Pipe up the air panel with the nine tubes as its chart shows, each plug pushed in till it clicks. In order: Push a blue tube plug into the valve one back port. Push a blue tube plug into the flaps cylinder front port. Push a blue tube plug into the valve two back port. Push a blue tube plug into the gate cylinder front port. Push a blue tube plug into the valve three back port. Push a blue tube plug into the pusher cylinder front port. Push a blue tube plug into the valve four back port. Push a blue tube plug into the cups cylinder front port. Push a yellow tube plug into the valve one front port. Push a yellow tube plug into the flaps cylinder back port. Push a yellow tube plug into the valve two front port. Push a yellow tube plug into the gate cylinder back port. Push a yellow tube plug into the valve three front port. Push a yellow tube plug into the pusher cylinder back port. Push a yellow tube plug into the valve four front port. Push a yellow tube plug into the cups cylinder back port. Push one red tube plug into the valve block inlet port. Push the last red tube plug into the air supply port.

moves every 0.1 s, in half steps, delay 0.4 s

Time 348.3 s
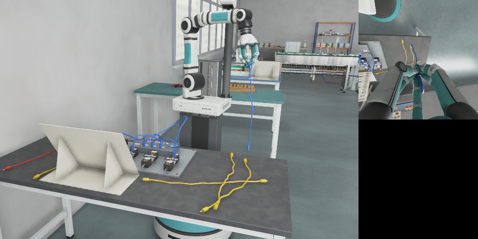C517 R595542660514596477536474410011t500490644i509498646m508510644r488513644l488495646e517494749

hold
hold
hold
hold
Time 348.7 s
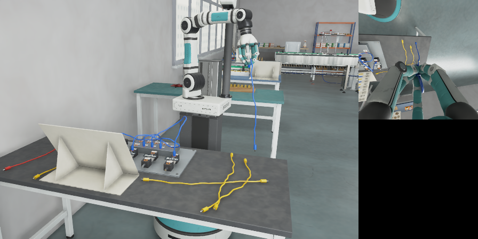C517 R595542660514596477536474410011t500490644i509498646m508510644r488513644l488495646e517494749

hold
hold
hold
hold
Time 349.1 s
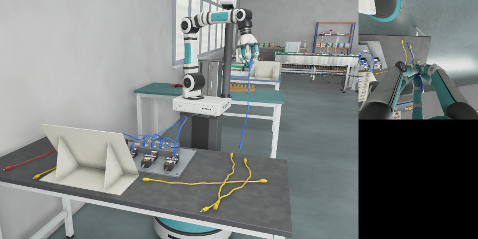C517 R595542660514596477536474410011t500490644i509498646m508510644r488513644l488495646e517494749

hold
hold
hold
hold
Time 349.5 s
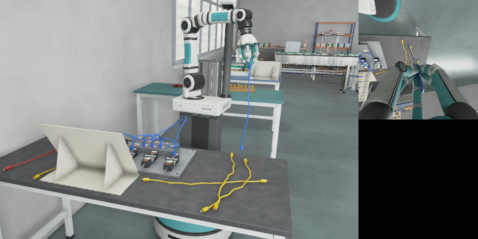C517 R595542660514596477536474410011t500490644i509498646m508510644r488513644l488495646e517494749

hold
hold
hold
hold
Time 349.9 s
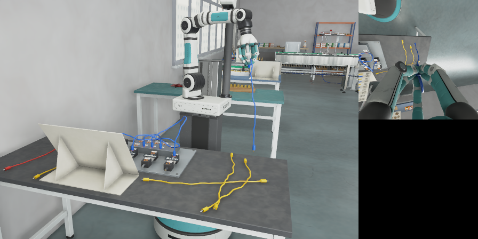C517 R595542660514596477536474410011t500490644i509498646m508510644r488513644l488495646e517494749

hold
hold
hold
hold
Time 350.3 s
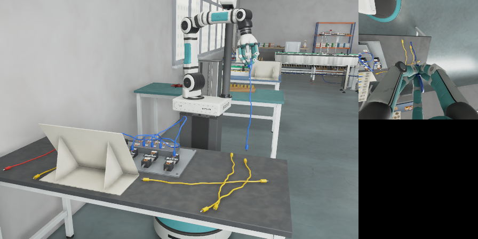C517 R595542660514596477536474410011t500490644i509498646m508510644r488513644l488495646e517494749

hold
hold
hold
hold
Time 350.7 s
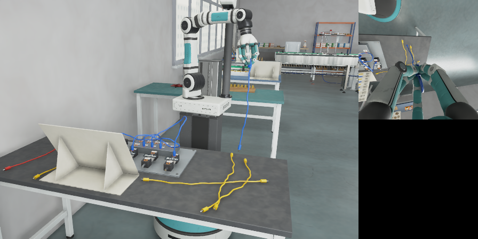C517 R595542660514596477536474410011t500490644i509498646m508510644r488513644l488495646e517494749

hold
hold
hold
hold
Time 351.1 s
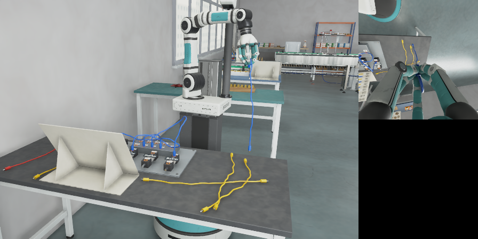C517 R595542660514596477536474410011t500490644i509498646m508510644r488513644l488495646e517494749

hold
hold
hold
hold
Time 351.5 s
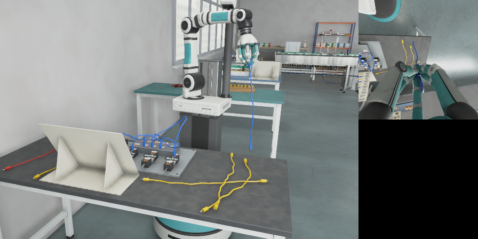C517 R595542660514596477536474410011t500490644i509498646m508510644r488513644l488495646e517494749

hold
hold
hold
hold
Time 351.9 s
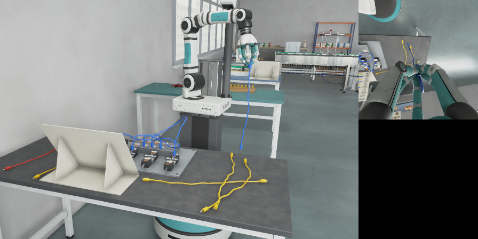C517 R595542660514596477536474410011t500490644i509498646m508510644r488513644l488495646e517494749

hold
B496498500
B488493500
B478488500
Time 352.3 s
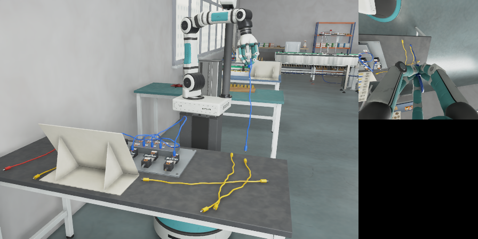C517 R595542660514596477536474410011t500490644i509498646m508510644r488513644l488495646e517494749

B469483500
B461479500
B454475500
B449473499
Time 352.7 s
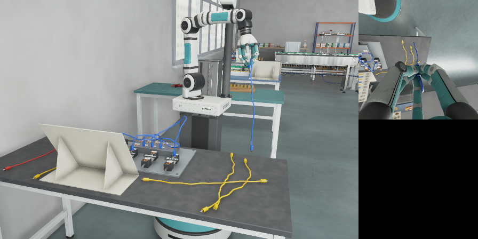C517 R595542663514596478536474410011t500490644i509498646m508510644r488513644l488494646e517494755

B445471499
B443469500
B442468500
R496498502 B443469500
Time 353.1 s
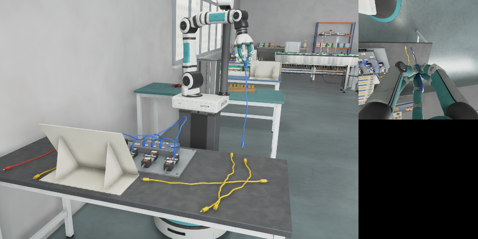C517 R593542685514596477536474410011t500490644i509498646m508510644r488513644l488494646e515494777

B446470500
B449472500
B454475499
B461479499
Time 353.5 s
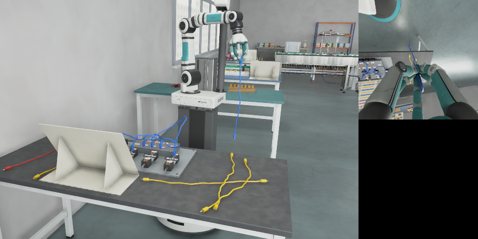C517 R592542714514596477536474410011t500490644i509498646m508510644r488513644l488494646e514494806

B469483500
B478488500
B487493500
hold
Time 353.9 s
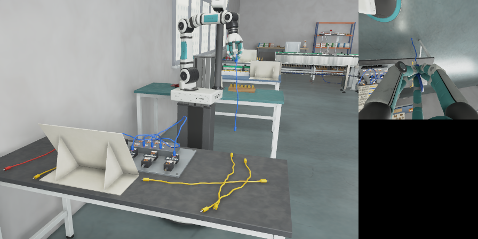C517 R590542736514596477536474410011t500490644i509498646m508510644r488513644l488494646e513494824

hold
B500500500
hold
R491502499
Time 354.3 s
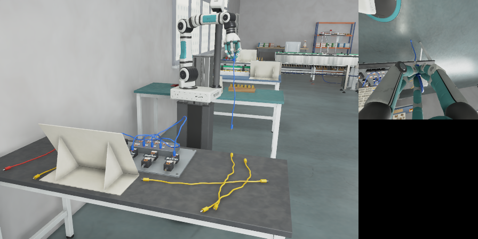C517 R589542748514596477536473410011t500490644i509498646m508510644r488513644l488494646e512494836

R475518479498496499500
R456540453497492498500
R428560433494488499500
R405574421492486498500
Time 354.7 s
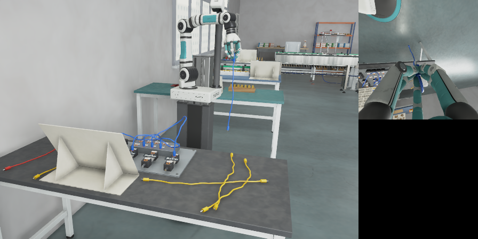C517 R589542747514596477536474410011t500490644i509498646m508510644r488513644l488494646e512494836

R382580424490484497500
R364584435489484498500
R355584455489484498500
R351584473489484498500
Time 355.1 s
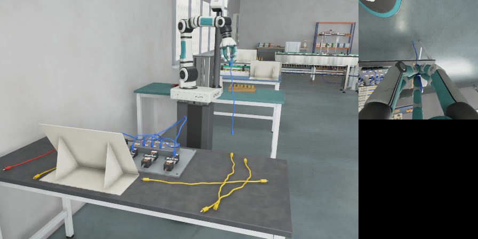C517 R578552736517596476542471414011t500490643i509498646m508510644r488513644l488494646e514494838

R352584495487484499500
R360586513488484500500
R371586534488486500500
R379586536488486500500
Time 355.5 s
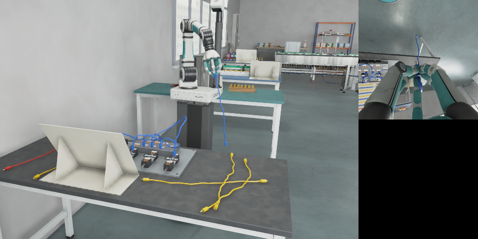C517 R549571723523593472551464422011t500490643i509498646m508510644r488513644l488494646e518494840

R380584511488484500500
R376586483490484501500
R372588469490486501500
R373586468488486500500
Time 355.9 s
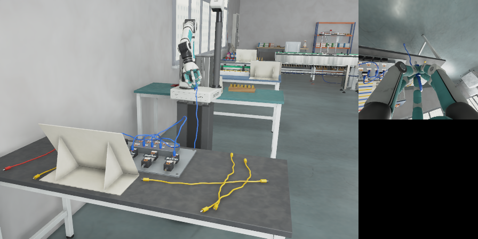C517 R519590727528590467559457432011t500490643i509498646m508510644r488512644l488494646e522494838

R374586470487486502500
R374584470487486502500
R377582465487486502500
R383574455487486502500
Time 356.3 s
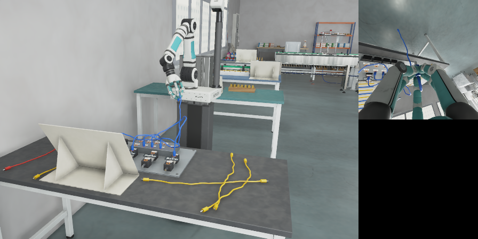C517 R493609723533587464566451443011t500490643i509498646m508510644r488512644l488494646e510495814

R398550433490490501500
R420524414493494500500
R447500400
R466482395
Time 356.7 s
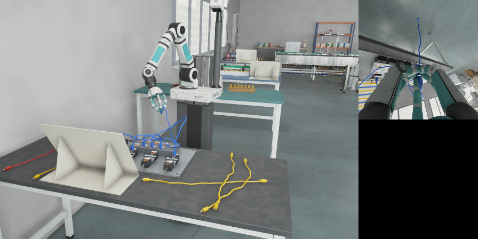C517 R466627715537584460572447455011t500490643i509498646m508510644r488512644l488494646e488506794

R476474394499500502500
R478472395
R477474396497500501500
R478476399
